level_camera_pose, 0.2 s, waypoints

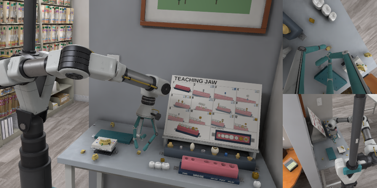R 24 545 1006, -12 99 -12, -99 -13 -8, 40, tips 0 -22 200, -34 -20 146, -15 9 200. Camera 579, 2 28 96, 100 -6 0
R506636502488599488401487492040t500500500i500500500m500500500

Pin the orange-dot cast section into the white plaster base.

R506637502488599489401488493041
